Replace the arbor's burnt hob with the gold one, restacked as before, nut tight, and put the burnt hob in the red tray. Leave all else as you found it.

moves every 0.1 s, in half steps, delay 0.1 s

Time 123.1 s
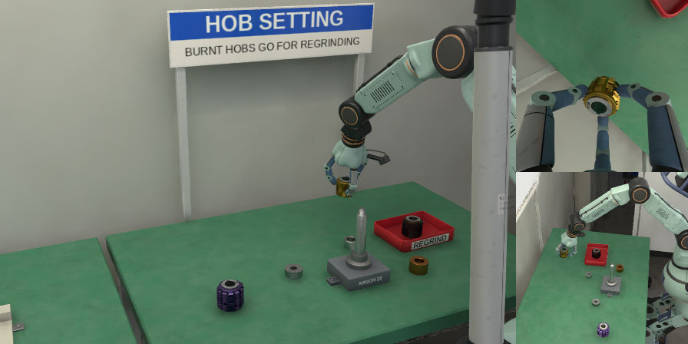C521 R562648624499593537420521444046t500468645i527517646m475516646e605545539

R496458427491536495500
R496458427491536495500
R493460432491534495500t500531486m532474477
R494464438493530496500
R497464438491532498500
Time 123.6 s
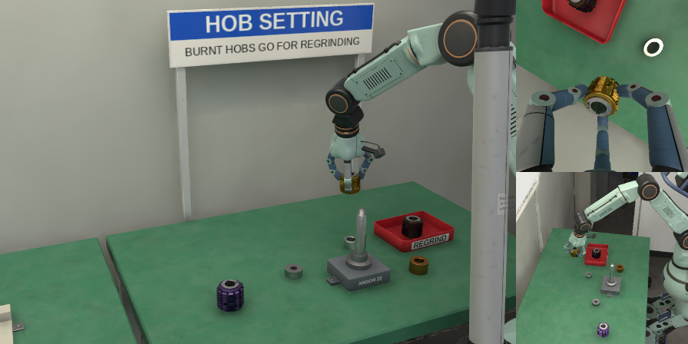C521 R561638604514595529407523472046t500468646i527517646m475516646e604538529

R498462434490534499500
R496460429489536501500i468477479
R496460429489536501500
R496460432490536499500
R496462432490536499500
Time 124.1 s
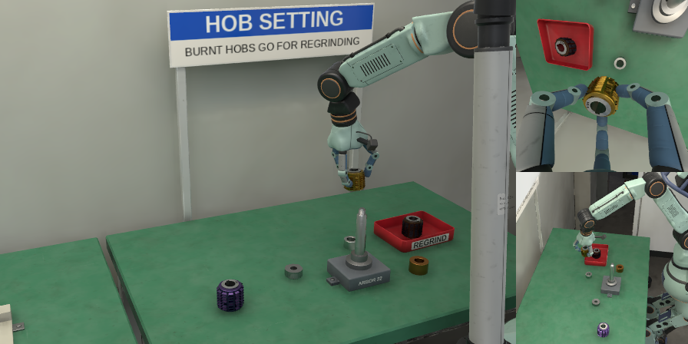C521 R560627584522596514403522504046t500467646i527516646m475515646e606532521

R495468439489534501500
R497474446489532501500i469477480m532474477
R498482458492526500500
R498490463494518500500
R497490452494516500500
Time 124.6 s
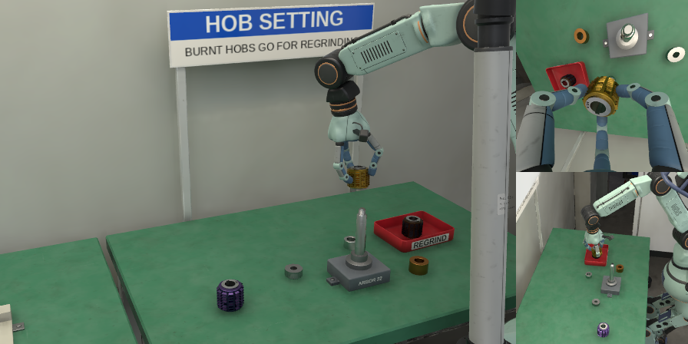C521 R560621570524597500407523528046t500467646i527516646m474515646e608530518

R498490434494518500500
R500492419496522502500
R500498416495524503500
R499500435493518502500t500532485i470477481m532474477
R498500460496514502500
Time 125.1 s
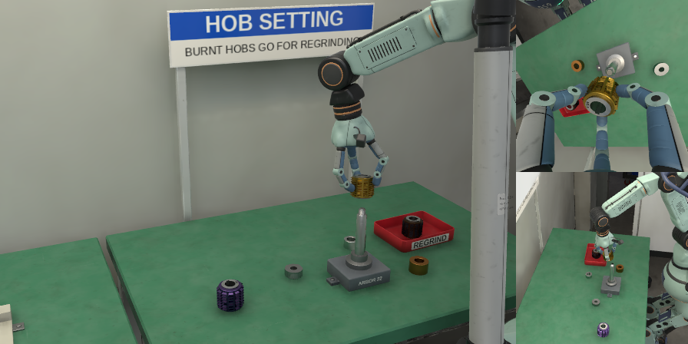C521 R560620552522597492414523545046t500467646i527516646m474515646e612525511

R498498482501524499500
R500496494507540495500
R500496500512560492500
R500498500515576492500
R500498500518582492500i471477482m531473477
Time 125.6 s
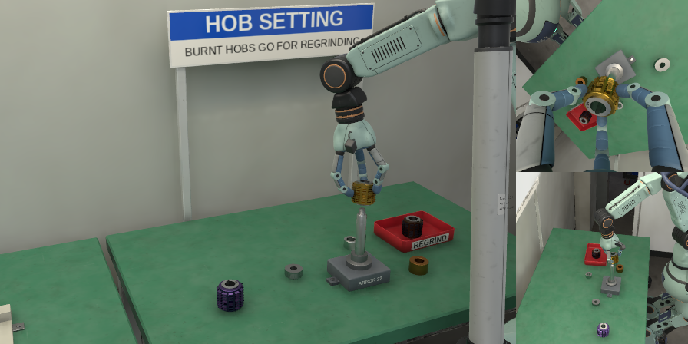C521 R559620546522597489439522576046t500467646i527516646m474515646e613525510

R501496501519582490500
R500496500515568492500
R500496500510548495500
R500496500505526497500
hold
